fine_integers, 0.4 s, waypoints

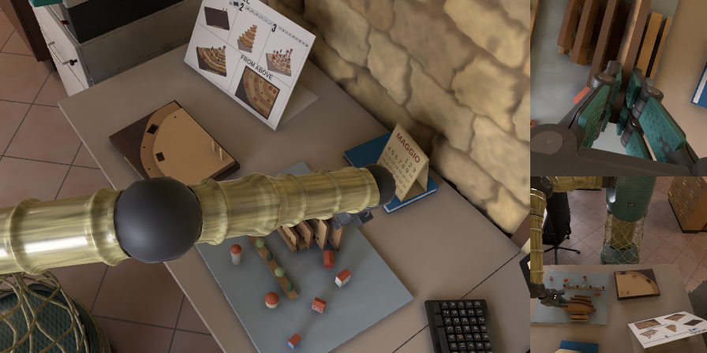R 914 -397 140, 0 34 -94, 100 -1 0, 7. Base. Camera 427 -887 1217, 30 51 -81, 86 -51 0
91353,-39749,14019,-20400,-20279,-3605,744,0,0,0

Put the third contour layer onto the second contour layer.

91180,-39515,18555,-20349,-20336,-3739,0,6,2,0
